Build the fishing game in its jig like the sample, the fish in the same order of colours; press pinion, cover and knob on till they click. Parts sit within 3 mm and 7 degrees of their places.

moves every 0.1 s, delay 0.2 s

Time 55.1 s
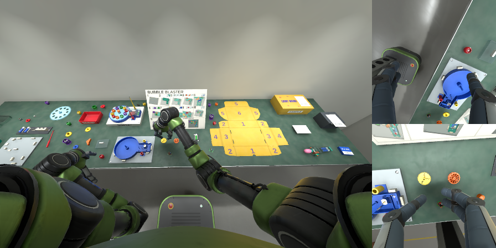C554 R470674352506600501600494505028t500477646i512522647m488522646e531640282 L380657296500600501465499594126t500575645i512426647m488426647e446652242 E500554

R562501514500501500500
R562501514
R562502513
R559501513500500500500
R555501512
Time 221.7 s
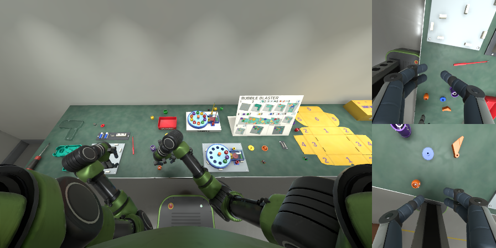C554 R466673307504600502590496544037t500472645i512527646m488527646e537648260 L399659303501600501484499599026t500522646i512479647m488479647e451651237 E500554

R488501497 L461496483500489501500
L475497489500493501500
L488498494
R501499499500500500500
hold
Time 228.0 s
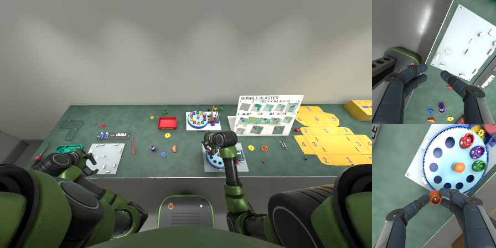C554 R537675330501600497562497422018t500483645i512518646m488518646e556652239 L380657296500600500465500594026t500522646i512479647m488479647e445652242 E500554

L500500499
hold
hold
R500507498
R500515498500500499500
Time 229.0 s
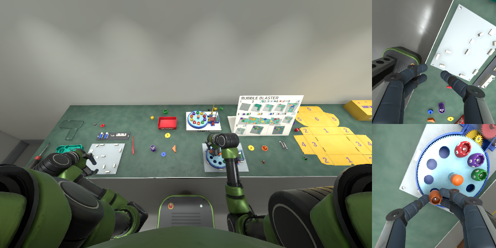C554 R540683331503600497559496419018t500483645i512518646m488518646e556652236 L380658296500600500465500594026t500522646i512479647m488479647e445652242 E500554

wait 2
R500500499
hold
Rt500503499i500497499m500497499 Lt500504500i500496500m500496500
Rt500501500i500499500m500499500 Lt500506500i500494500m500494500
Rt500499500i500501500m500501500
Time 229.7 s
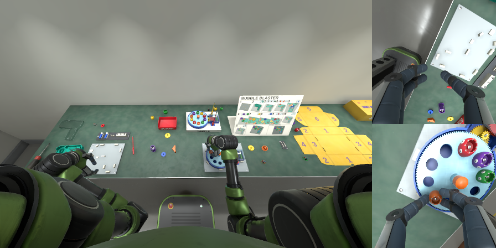C554 R540685331503600497559496419018t500483645i512518646m488519646e556651235 L380658296500600500465500594027t500522646i512478647m488479647e445652242 E500554

Rt500498500i500502500m500502500
Rt500498500i500503500m500503500
Ri500502500m500502500 Lt500501500
R501498499i500501500m500501500 L501499501
R501489499t500498500i500499500m500499500 L505501510500501500500
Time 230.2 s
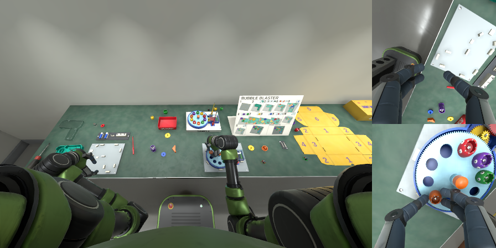C554 R540685331502600497559496419023t500481646i512521646m488521647e556651235 L380658296500600500465500594037t500528646i512473647m488473647e445652242 E500554

R502478498500501500500 L510503521500502500500
R508465496500504500500t500498500 L517505536500505500500
R517459492500508500500 L522506547500507500500
R533464486500512500500 L525507554500509500500
R546474480501516501500m500501500 L526507557500509500500
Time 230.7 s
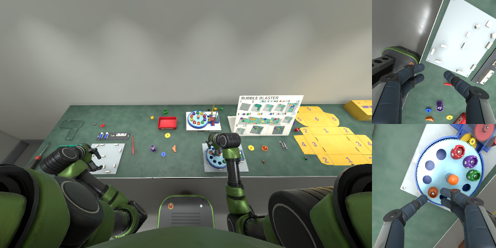C554 R543675330502600497556496417025t500478646i512520646m488520646e556652237 L385659307501600500470501595038t500528646i512473647m488473647e444652244 E500554

R555483476501518501500i500501500 L527508558500510500500
R558487474501520500500 L527507558500511500500
R559489474500521499500 L527508558500512500500
R559490474500523499500 L526508558500512500500
R560490475500523500500 L527508558500512500500
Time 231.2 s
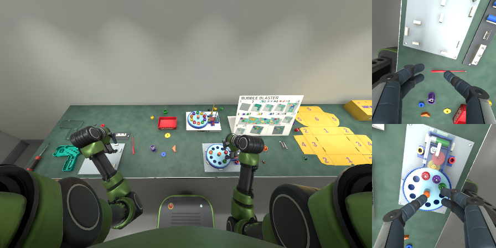C554 R565666321500600498531498405026t500478646i512521646m488521647e552651231 L396663333500600498485502599038t500528646i512473647m488473647e438651254 E500554

R560490474500523500500 L527507558500512500500
R560490474500523499500 L527507558500512500500
R560489474501523499500 L526508558501512500500
R560489474501522499500 L526508558501512500500
R560489474500520499500 L526508558500512500500
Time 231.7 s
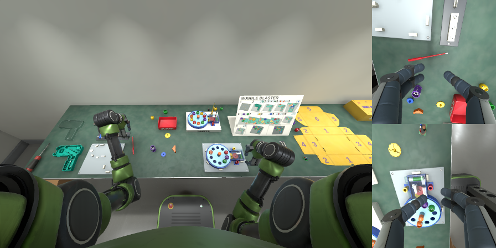C554 R591662310499600499497499400026t500478646i512521646m488521647e548651233 L407667359500600497503503600038t500528646i512473647m488473647e435647270 E500554

R558490475500518499500 L526507558500512500500
R554491477500516499500 L526507558500512500500
R544493481500512499500 L526507558501511500500
R533495485500508499500 L526507558501510500500
R519496491 L525507556501509500500
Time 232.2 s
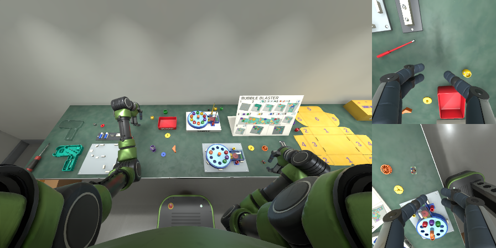C554 R615658300500600500471500404026t500478646i512521646m488521647e553652241 L418671385499600496521504598038t500528646i512473647m488473647e434638289 E500554

L523507552500508500500
L518505542501506499500
R500500499 L513503530501504499500
L507501516
L503500506
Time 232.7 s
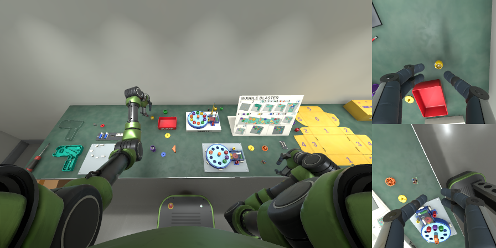C554 R620657298500600500467500405026t500478646i512521646m488521647e556652243 L427674406499600496532504595038t500528646i512473647m488473647e435625306 E500554

hold
hold
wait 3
L498499499
hold
hold
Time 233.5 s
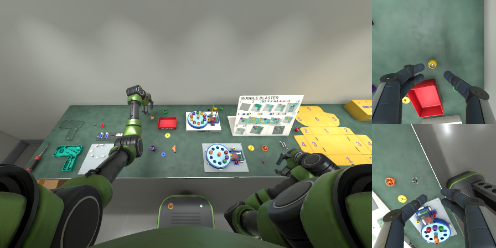C554 R620657298500600500467500405026t500478646i512521646m488521647e556652243 L428674408499600496533504594038t500528646i512473647m488473647e435624308 E500554

hold
L502513497
L504526495
L505534494
L504533496
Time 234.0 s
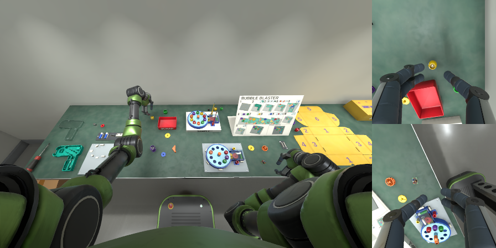C554 R620657298500600500467500405026t500478646i512521646m488521647e556652243 L428678407499600496533504594038t500528646i512473647m488473647e435625307 E500554

L503530497
L501526498
L500517498
hold
hold
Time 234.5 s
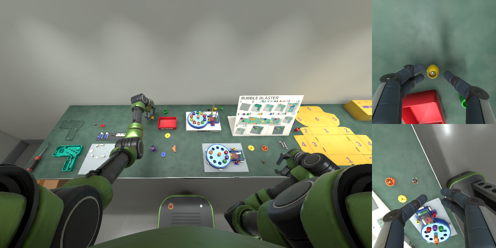C554 R620657298500600500467500405026t500478646i512521646m488521647e556652243 L430691406499600496533504594038t500528646i512473647m488473647e436625306 E500554

hold
hold
Lt500495500i500505500m500506500
hold
Lt500495500i500505500m500506500
Lt500495500i500505500m500506500
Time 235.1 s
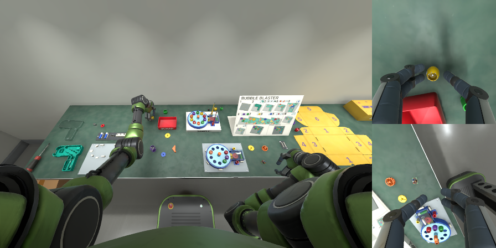C554 R620657298500600500467500405026t500478646i512521646m488521647e556652243 L430691406499600496533504594031t500525646i512476647m488477647e436625306 E500554

Lt500495500i500505500m500506500
Lt500495500i500505500m500506500
Lt500495500i500505500m500506500
Lt500500499i500505500m500501499
Lt500498500i500501500m500503499
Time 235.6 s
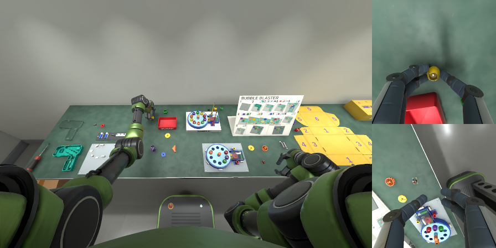C554 R620657298500600500467500405026t500478646i512521646m488521647e556652243 L430691406499600496533504594019t500519646i512483647m488483648e436625306 E500554

Lt500494498i500502499m500506498
Lt500492498i500502499
Lt500494498
Li500503499
hold
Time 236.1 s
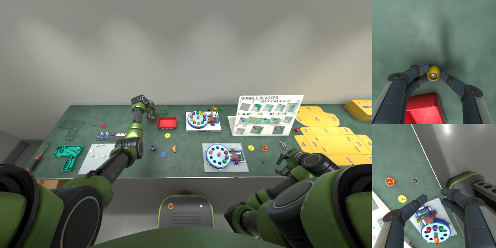C554 R620657298500600500467500405026t500478646i512521646m488521647e556652243 L430691406499600496533504594018t500519646i512483647m488483647e436625306 E500554

hold
L500487499500501501500
L503475497500502501500
L512464490500505500500
L524462480500509500500
L537469470500513500500i500504498m500507498
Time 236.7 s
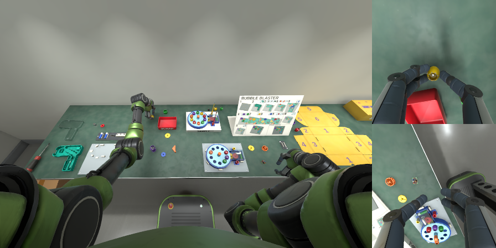C554 R620657298500600500467500405026t500478646i512521646m488521647e556652243 L431685405498600496535504594018t500519646i512483647m488483647e437627305 E500554

L546479463500515500500t500494498
L550487460499516500500
L552490459499517500500
L552491458499519499500
L552491458499520499500
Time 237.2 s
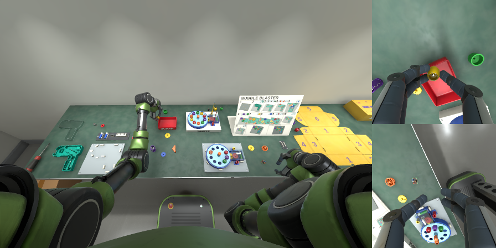C554 R620657298500600500467500405026t500478646i512521646m488521647e555652243 L450675391497600497554504584018t500519646i512484646m488484647e444637293 E500554

L551492458499521499500
L552492458500521500500
L552494458500521500500
L552495458499522500500
L551497458499522499500
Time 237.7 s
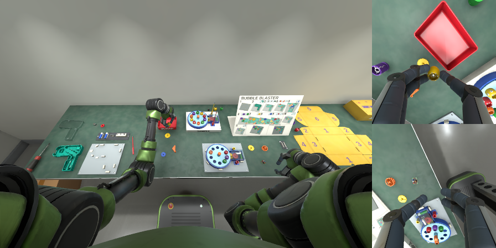C554 R620657298500600500467500405026t500478646i512521646m488521647e555652243 L473672373496600499578504563018t500519646i512484646m488484647e450643282 E500554

L552498458499522499500
L552500458499522499500
L552501458499522500500
L551502458499521500500
L551503458500520500500
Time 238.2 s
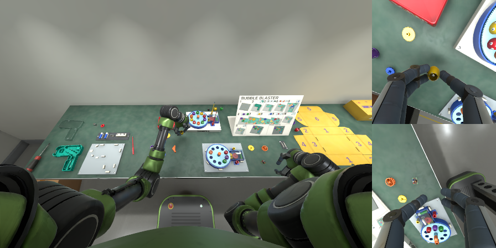C554 R620657298500600500467500405026t500478646i512521646m488521647e555652243 L496671355496600499594504533018t500519646i512484646m488484647e456646274 E500554

L551504458500520499500
L551505458499519499500
L551506458499518499500
L551506459499517499500
L550505460500515499500
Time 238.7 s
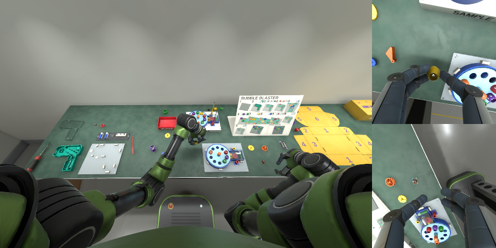C554 R620657298500600500467500405026t500478646i512521646m488521647e555652243 L519673338495600500600505504018t500519646i512484646m488484647e461647268 E500554

L546504462500513499500
L538504468500510500500
L527503477500507500500
L515501487500504499500
hold
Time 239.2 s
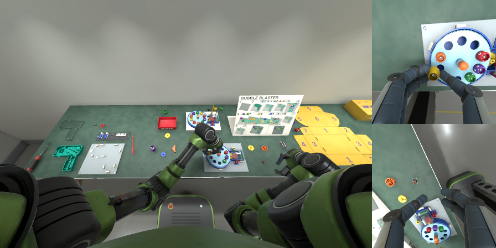C554 R620657298500600500467500405026t500478646i512521646m488521647e555652243 L539676323495600501599505485018t500519646i512484646m488484647e467646266 E500554

hold
L499500499
hold
L499501499
L499507500
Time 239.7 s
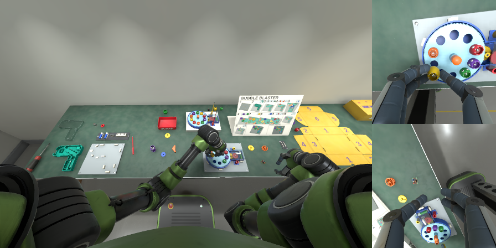C554 R620657298500600500467500405026t500478646i512521646m488521647e555652243 L540676322496600501599504484018t500519646i512484646m488484647e468646265 E500554

L499513501
L499517501
L499518500
L499516499
L499513499
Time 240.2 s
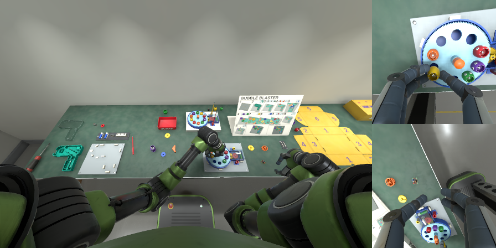C554 R620657298500600500467500405026t500478646i512521646m488521647e555652243 L540681322496600500599504484018t500519646i512484646m488484647e467646265 E500554

L499508499500499500500
hold
L499501499
hold
hold
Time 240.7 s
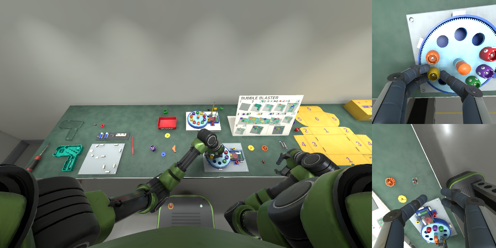C554 R620657298500600500467500405026t500478646i512521646m488521647e555652243 L540685322496600500599504485018t500519646i512484646m488484647e466647264 E500554

hold
Rt500494500i500506500m500506500 Lt500497499i500502500m500504499
Lt500501500i500501500m500501500
Lt500502500i500498500m500498500
Lt500503500i500497500m500497500
Lt500503500i500496500m500496500
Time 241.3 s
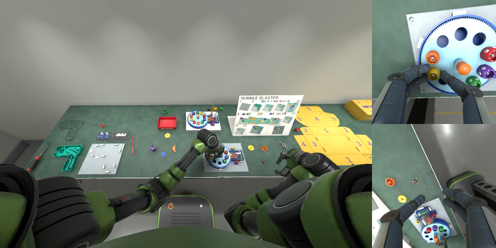C554 R620657298500600500467500405037t500473646i512526647m488526647e555652243 L540685322496600500599504485020t500520646i512483647m488483648e466647264 E500554

hold
Lt500502500i500499500
Lt500502500
R499496499 L499494499
R499492499 L499484499
R499490499 L495471500500498499500t500499500m500499500
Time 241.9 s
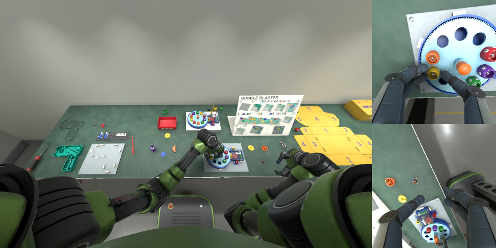C554 R620657298500600500467500405038t500472646i512527647m488527647e555652243 L540685322496600500599504485027t500523646i512480647m488479648e466647264 E500554

L486460501500494499500m500499499
L471461502500490500500m500500499
L455472503500486500500i500499500
L443484504500483500500
L437491504500481500500
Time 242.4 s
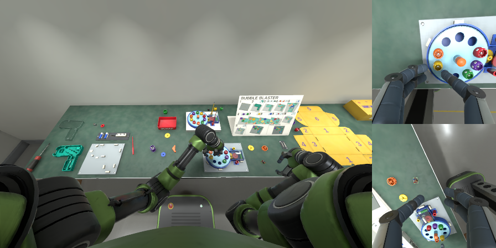C554 R620655298500600500467500405038t500472646i512527647m488527647e557652244 L534672323497600500600503493027t500523646i512480647m488479647e463647263 E500554

L435493505500480500500
L435494505500479500500
L435494505500477500500
L435494505500476501500
L435494504500475501500
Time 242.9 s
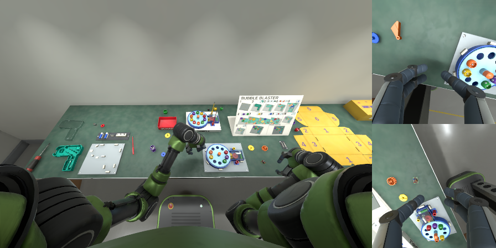C554 R620655298500600500467500405038t500472646i512527647m488527647e557652244 L507668325498600499597502522027t500523646i512479647m488479647e451651254 E500554

L435495504500475501500
L435495503500474500500
L435495501501474500500
L435494498501474501500
L435494496501473501500
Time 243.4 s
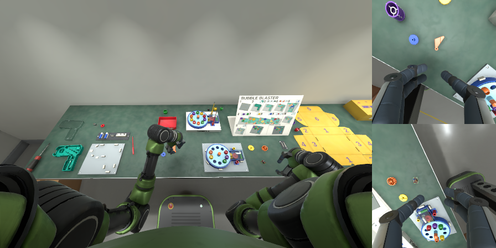C554 R620655298500600500467500405038t500472646i512527647m488527647e557652244 L479666326499600498582502557027t500523646i512479647m488479647e445652244 E500554

L436494493500473501500
L436495490500473501500
L436495486500473501500
L437495483500473501500
L438494481501474501500
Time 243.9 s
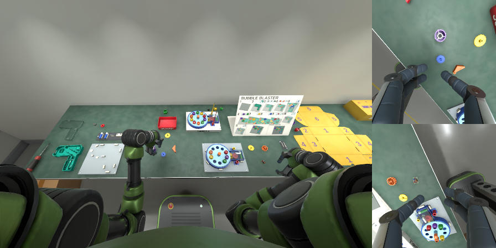C554 R620655298500600500467500405038t500472646i512527647m488527647e557652245 L451663324500600498553502585027t500523646i512479647m488479647e446652235 E500554

L439494478501474501500
L439494476501475501500
L439494475500475501500
L439495475500476501500
L439495475500477501500
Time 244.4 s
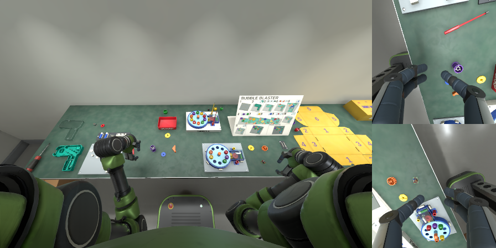C554 R620654298500600500467500405038t500472646i512527647m488527647e557652245 L424661315501600499516500599027t500523646i512479647m488479647e450651231 E500554

L439495475500479501500
L439494475500480501500
L440494475500481501500
L443495476499483501500
L450496479499486501500
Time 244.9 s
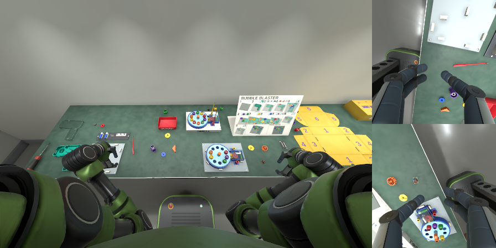C554 R620654298500600500467500405038t500472646i512527647m488527647e557652245 L398658304501600500482500598027t500523646i512479647m488479647e450652237 E500554

L460497484499490501500
L474497489500494501500
L487498494500497501500
hold
L499500499
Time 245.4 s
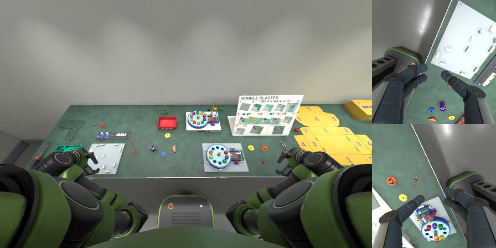C554 R620654298500600500467500405038t500472646i512527647m488527647e557652245 L380657296501600500465500594027t500523646i512479647m488479647e445652242 E500554

hold
hold
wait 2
B501496500
B503488500
B505479500
